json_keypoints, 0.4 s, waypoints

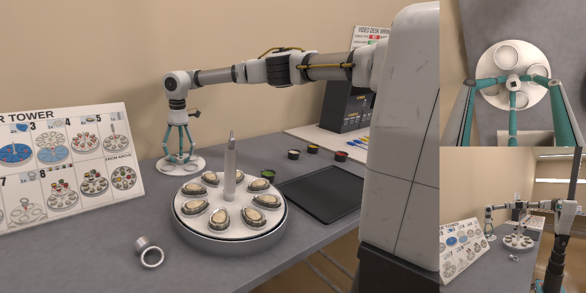R 718 -129 845, 0 0 -100, -73 68 0, 33, tips 0 -21 200, 21 12 200, -21 12 199. Base. Camera 14 366 1253, 65 -66 -38, -71 -71 1
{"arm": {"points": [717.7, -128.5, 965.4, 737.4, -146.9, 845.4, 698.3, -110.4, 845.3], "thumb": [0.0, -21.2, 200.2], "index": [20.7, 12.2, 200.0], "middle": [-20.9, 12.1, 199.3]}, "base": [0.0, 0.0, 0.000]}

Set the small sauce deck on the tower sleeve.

{"arm": {"points": [717.8, -128.3, 965.3, 730.2, -139.8, 845.3, 705.7, -117.0, 845.3], "thumb": [0.0, -6.9, 194.9], "index": [3.0, 1.7, 193.4], "middle": [-1.6, 0.9, 193.6]}, "base": [0.0, 0.1, 0.000]}
